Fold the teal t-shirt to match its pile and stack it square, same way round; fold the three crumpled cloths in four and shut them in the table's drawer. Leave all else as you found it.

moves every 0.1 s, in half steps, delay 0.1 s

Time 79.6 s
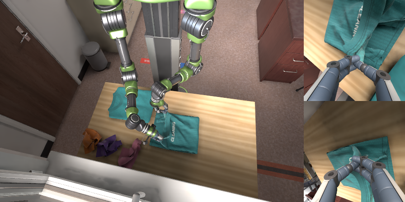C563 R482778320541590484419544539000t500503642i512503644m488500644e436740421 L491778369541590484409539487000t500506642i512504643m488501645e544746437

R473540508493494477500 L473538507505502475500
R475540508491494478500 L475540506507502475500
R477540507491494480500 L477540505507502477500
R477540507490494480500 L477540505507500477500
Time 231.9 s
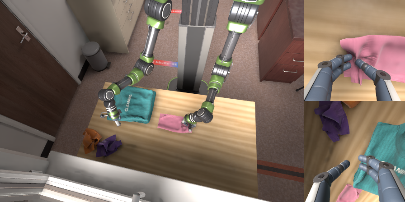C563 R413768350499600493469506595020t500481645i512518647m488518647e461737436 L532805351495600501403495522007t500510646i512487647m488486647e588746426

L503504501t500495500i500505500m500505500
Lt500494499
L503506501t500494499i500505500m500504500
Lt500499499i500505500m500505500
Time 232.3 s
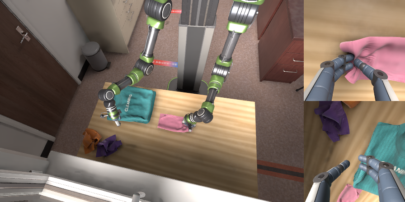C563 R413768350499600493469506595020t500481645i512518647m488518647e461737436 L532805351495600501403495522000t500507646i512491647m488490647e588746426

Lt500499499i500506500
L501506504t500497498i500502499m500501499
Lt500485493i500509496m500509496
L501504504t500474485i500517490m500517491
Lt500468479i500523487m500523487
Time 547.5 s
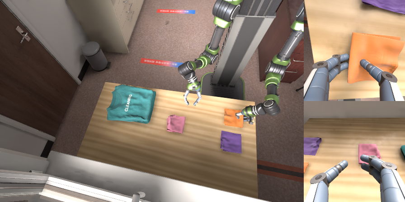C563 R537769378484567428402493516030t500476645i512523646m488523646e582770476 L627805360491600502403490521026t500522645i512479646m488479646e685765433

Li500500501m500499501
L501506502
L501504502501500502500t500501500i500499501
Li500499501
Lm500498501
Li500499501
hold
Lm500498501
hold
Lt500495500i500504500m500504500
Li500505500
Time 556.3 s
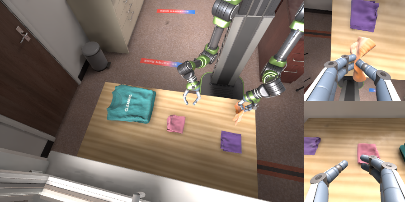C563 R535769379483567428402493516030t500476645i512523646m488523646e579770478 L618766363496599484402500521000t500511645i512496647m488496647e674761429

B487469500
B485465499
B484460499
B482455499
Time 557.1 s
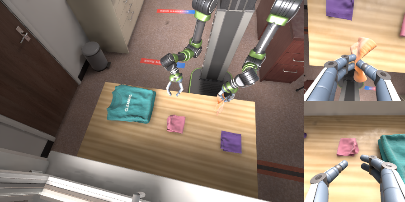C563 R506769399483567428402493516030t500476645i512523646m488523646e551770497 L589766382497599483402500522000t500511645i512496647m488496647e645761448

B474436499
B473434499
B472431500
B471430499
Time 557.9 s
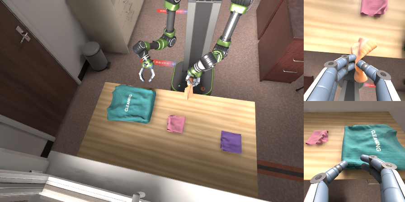C563 R456769433483567428402493517030t500476645i512523646m488523646e502770531 L539766416497599483402500522000t500511645i512496647m488496647e596761481

B470427499
B471428499
B471430499
B472432500
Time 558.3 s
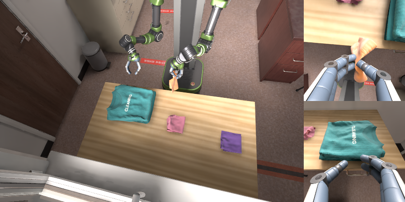C563 R430769451483567428402494517030t500476645i512523646m488523646e475770549 L513766434497599483402500522000t500511645i512496647m488496647e569761499

B473434499
B474436499
B475439499
B477443500
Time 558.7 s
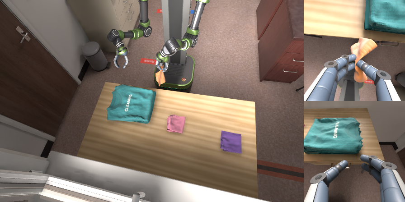C563 R405769468483567428402494517030t500476645i512523646m488523646e451770566 L488766451497599483403500522000t500511645i512496647m488496647e545761516

B478446500
B480450500
B481455499
B484460499
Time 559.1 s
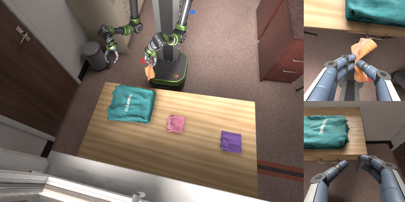C563 R385769482483567428402494517030t500476645i512523646m488523646e431770580 L468766465497599483403500522000t500511645i512496647m488496647e525761529

B485465500
B488469500
B490475500
B492480500
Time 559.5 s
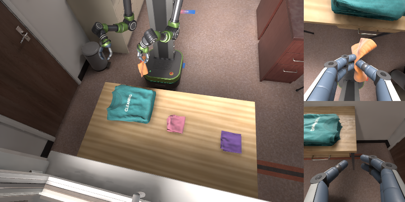C563 R371769491483567428402494517030t500476645i512523646m488523646e417770589 L454766474497599483403501522000t500511645i512496647m488496647e512761539

B494486500
B496491500
hold
hold
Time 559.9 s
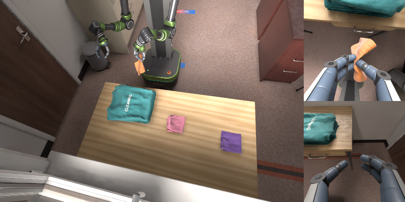C563 R366769495483567428402494517030t500476645i512523646m488523646e412770593 L448766478497599483403501522000t500511645i512496647m488496647e506761543

hold
hold
hold
hold
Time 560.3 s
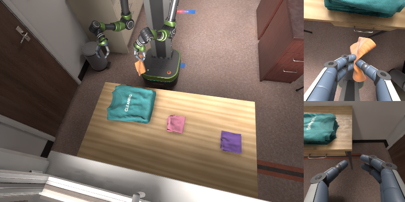C563 R366769495483567428402493517030t500476645i512523646m488523646e412770593 L449766478497599483403500522000t500511645i512496647m488496647e506761543

hold
hold
hold
hold
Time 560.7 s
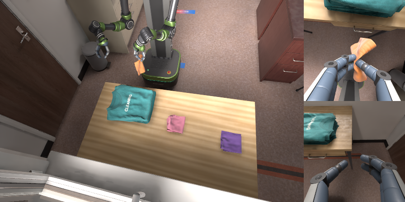C563 R366769495483567428402494517030t500476645i512523646m488523646e412770593 L449766478497599483403500522000t500511645i512496647m488496647e506761543

hold
hold
hold
hold
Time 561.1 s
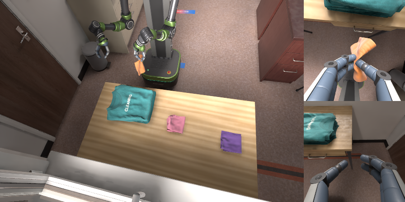C563 R366769495483567428402493517030t500476645i512523646m488523646e412770593 L449766478497599483403500522000t500511645i512496647m488496647e506761543

hold
hold
hold
R515506500499496504500 L518498497
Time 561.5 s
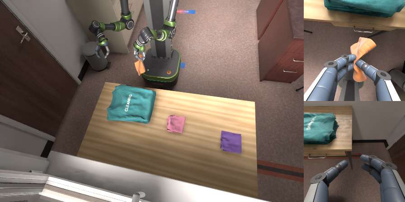C563 R366769495483567428402493517030t500476645i512523646m488523646e412770593 L449766478497599483403500522000t500511645i512496647m488496647e506761543

R530516495499490511500 L534500489498500501500
R553530490498484520500 L561500481496500501500
R569538485498480526500 L578500475494500502500
R581546483499476530500 L592500471494498502500
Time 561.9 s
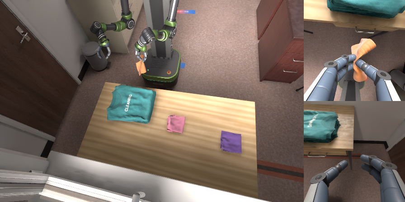C563 R369771494483566427401489513030t500476645i512523646m488523646e414770595 L453766477496598483403500522000t500511645i512496647m488496647e507761543

R583548483499474532500 L595500468494498502500
R583550483498474532500 L595500468494498502500
R581550483497474530500 L591500469494498500500
R580550481497474530500 L585500471494500500500
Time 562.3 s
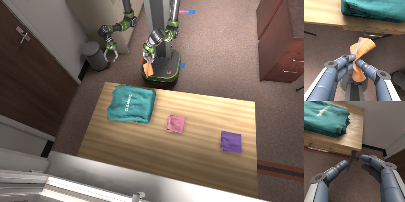C563 R382779491482563424404472500030t500476645i512523646m488523646e419771601 L468766471495598479402500522000t500511645i512496647m488496647e514763543

R576550482497474530500 L578500475494500500500
R572550482496476533500 L567502479
R565550482496478535500 L557504482
R563548480495480537500 L550504484498500501500
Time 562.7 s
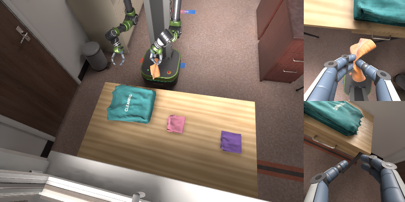C563 R395788487482558420412455487030t500476645i512523646m488523646e422771606 L481766466495597476402500521000t500511645i512496647m488496647e519764543

R561548481495480537500 L544504486
R560548479495480537500 L542504487
R560548479494480535500 L540504487497498499500
R560550479494480535500 L540504487
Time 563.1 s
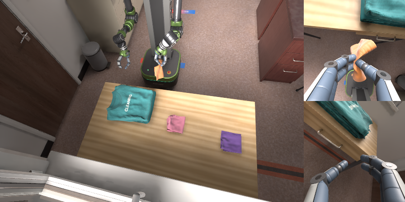C563 R405796484480551417426437479030t500476645i512523646m488523646e422770610 L489767464494597475402500522000t500511645i512496647m488496647e522764543

R559550480494480535500 L541502489496500499500
R557548480495480537500 L539502490
R554546479495480537500 L537502491
R553546475495482537500 L533502492498500501500
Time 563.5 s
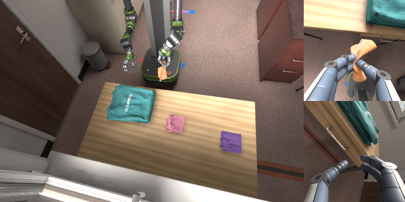C563 R415804480479544413443422474030t500476645i512523646m488523646e421770610 L496768461495596474402500521000t500511645i512496647m488496647e524764542

R554546471495482537500 L533502492
R551546463495484537500 L529502493
R548546458495484537500 L525502494
R544544455494486540500 L522500495
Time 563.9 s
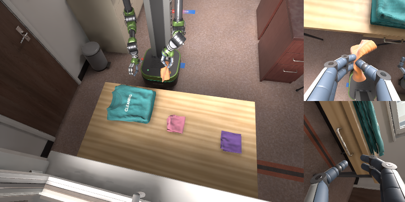C563 R424812475480537410464411471030t500476645i512523646m488523646e420771606 L501769460494596473402500521000t500511645i512496647m488496647e526764542

R541542456493486538500 L520498496
R534534462496488533500 L516498499
R526526471498492526500 L513498500
R515516483498496515500 L507498502
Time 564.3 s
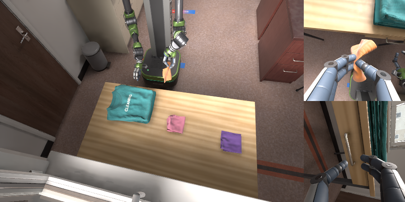C563 R431819467480529407487405473030t500476645i512523646m488523646e421771597 L505769459494596473402500521000t500511645i512496647m488496647e527763541

hold
hold
hold
hold
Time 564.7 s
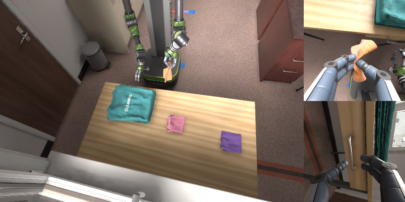C563 R433821465479527406494404473030t500476645i512523646m488523646e422770594 L506769459494596473402500521000t500511645i512496647m488496647e527763541

hold
hold
R498498501 L499498503
hold
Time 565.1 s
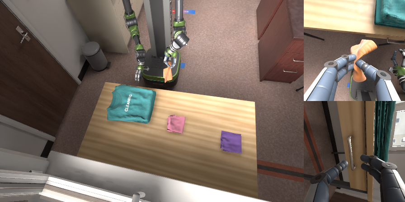C563 R433821465479528406494404473030t500476645i512523646m488523646e422770594 L506769459494596473402500521000t500511645i512496647m488496647e527763541

hold
L499498503
R497500499
R496502495
R498506492
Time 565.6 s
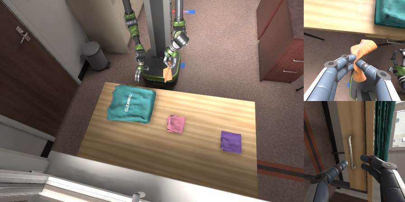C563 R432821464479528406494404473030t500476645i512523646m488523646e422770594 L506769459494596473402500521000t500511645i512496647m488496647e527763541

R497506490
R497508490
R495506491
R495506489500498500500
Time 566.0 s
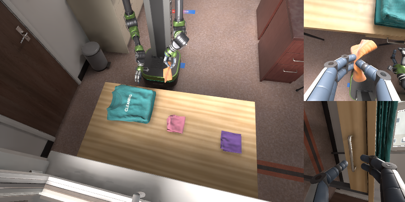C563 R432822462479528406494404473030t500476645i512523646m488523646e423770592 L506769459494596473402500521000t500511645i512496647m488496647e527763541

R496506489 L499498503
R496506489
R496506489
R497506490
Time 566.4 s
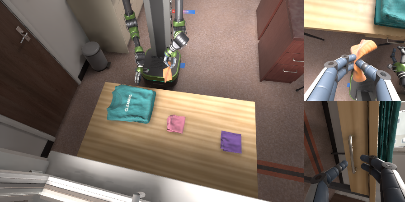C563 R431824460480527406494404473030t500476645i512523646m488523646e423770590 L506769459494596473402500521000t500511645i512496647m488496647e527763541

R497508490
R496506489
R496506489
R496504489
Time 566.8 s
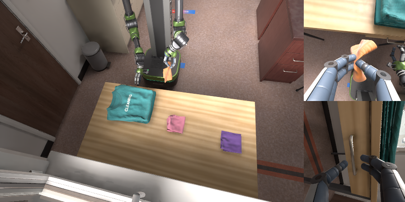C563 R431825458480528406494404473030t500476645i512523646m488523646e423770588 L505769459494596473402500521000t500511645i512496647m488496647e527763541

R496504489
R496504489
R496504489
R496502487
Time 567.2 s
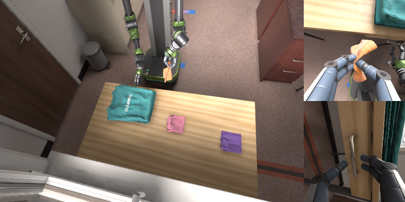C563 R430826456480528406494404473030t500476645i512523646m488523646e424769585 L506769459494596473402500521000t500511645i512496647m488496647e527763541

R496502487
R496502489
R496502489
R496502489
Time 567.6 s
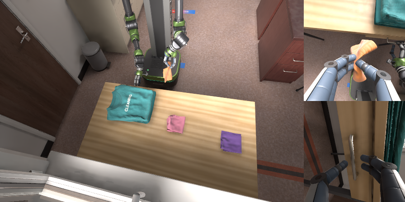C563 R430827454480528406494404473030t500476645i512523646m488523646e424769583 L506769459494596473402500521000t500511645i512496647m488496647e527763541

R496502487
R498502486
R496504489
hold
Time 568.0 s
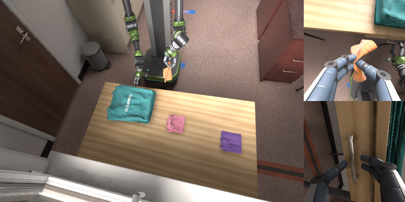C563 R429827451480528406494404473030t500476645i512523646m488523646e424768580 L506769459494596473402500521000t500511645i512496647m488496647e527763541

R499500496
hold
hold
hold
Rt500504500i500497500m500496500
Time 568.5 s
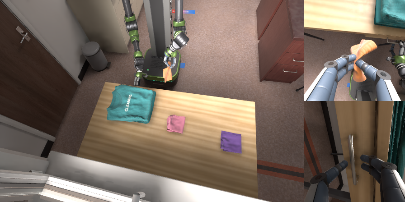C563 R429828450480528406494404473030t500476645i512523646m488523646e424768579 L506769459494596473402500521000t500511645i512496647m488496647e527763541

Ri500496500
Rt500505500m500496500
Rt500505500i500496500m500496500
Rt500504500i500496500m500496500
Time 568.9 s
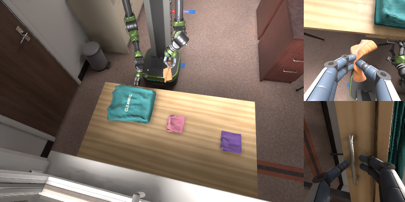C563 R429828450480528406494404473021t500480645i512519646m488519646e424768579 L506769459494596473402500521000t500511645i512496647m488496647e527763541

Rt500505500i500496500m500496500
Rt500505500i500496500m500496500
Rt500499500i500496500m500496500
Rt500499500i500496500m500496500
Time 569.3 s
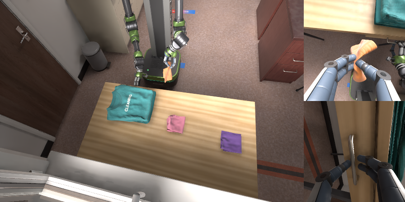C563 R429828450480528406494404473013t500485646i512515646m488515646e424768579 L506769459494596473402500521000t500511645i512496647m488496647e527763541

Ri500496500m500496500
Ri500496500m500495500
Ri500496500m500495500
Ri500496500m500495500
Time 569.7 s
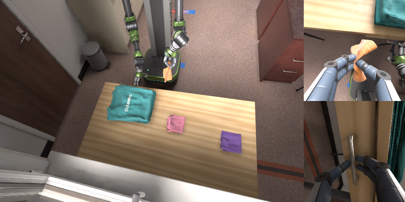C563 R429828450480528406494404473009t500483646i512510646m488510646e424768579 L506769459494596473402500521000t500511645i512496647m488496647e527763541

Ri500496500m500495500
Rt500501500i500498500m500499500
Rt500512495i500493497m500492496
Rt500524489i500485492m500483491
Rt500530482i500478487m500477486
Rt500528484
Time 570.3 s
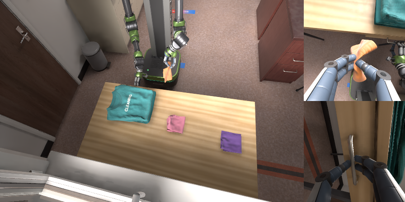C563 R429828450480528406494404473004t500485645i512507646m488507647e424768579 L506769459494596473402500521000t500511645i512496647m488496647e527763541

Rt500528484i500478488m500477487
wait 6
R500496508
R502496512
R503496518
R505496522
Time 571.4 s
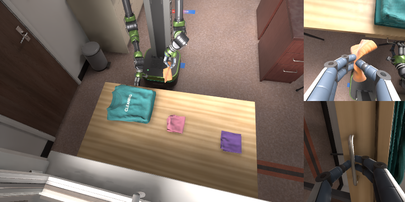C563 R429828450480528406494404473003t500486644i512507646m488506646e424768579 L506769458494596473402500521000t500511645i512496647m488496647e527763541

R504496526
R505496528
R505496528
R505496528
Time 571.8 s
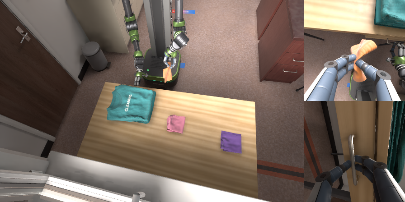C563 R429828452480527406494404473003t500486644i512507646m488507646e424768581 L505769458494596473402500521000t500511645i512496647m488496647e527763542

R505496528
R505496528
R506496527
R504496526
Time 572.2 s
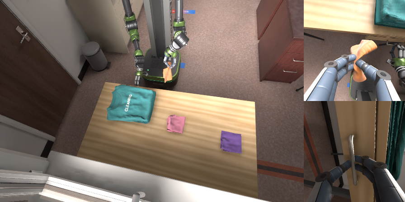C563 R430828454480527406494404473003t500486644i512507646m488507646e424769583 L505769458494596473402500521000t500511645i512496647m488496647e527763542

R505496528
R505496528
R505496528
R505496528
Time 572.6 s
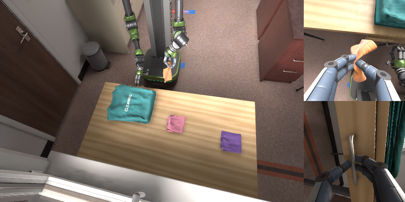C563 R430828457480527406494404473003t500486644i512507646m488507646e424769586 L505769458494596473402500521000t500511645i512496647m488496647e527763542

R505496528
R505496528
R506496527
R506496525
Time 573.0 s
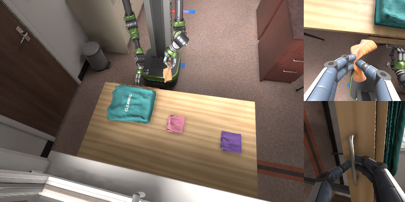C563 R431828459480527406494404473003t500486644i512507646m488507646e423770588 L506769458494596473402500521000t500511645i512496647m488496647e527763542

R506496525
R505496528
R505496528
R505496528
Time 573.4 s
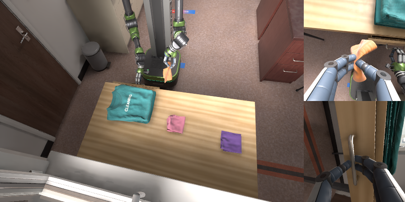C563 R432828461480527406494404473003t500486644i512507646m488507646e423770590 L505769458494596473402500521000t500511645i512496647m488496647e527763542

R505496528
R505496528
R505496528
R505496528
